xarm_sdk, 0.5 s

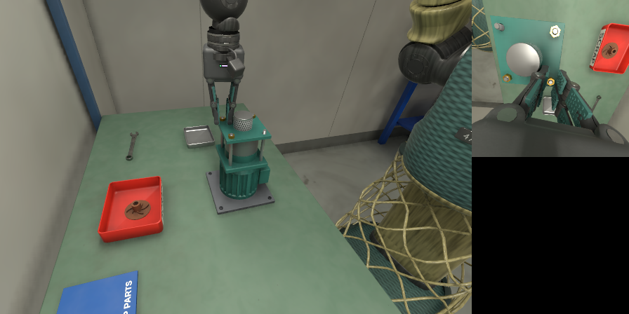R 675 -302 983, 0 0 -100, 93 -36 0, 16. Camera 869 151 1234, -37 -70 -61, -90 43 5
arm.set_servo_cartesian([674.7, -301.6, 983.4, -179.8, -0.1, 69.1])
arm.set_gripper_position(122)

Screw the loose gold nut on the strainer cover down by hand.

arm.set_servo_cartesian([675.1, -301.6, 983.4, -180.3, -0.2, 132.9])
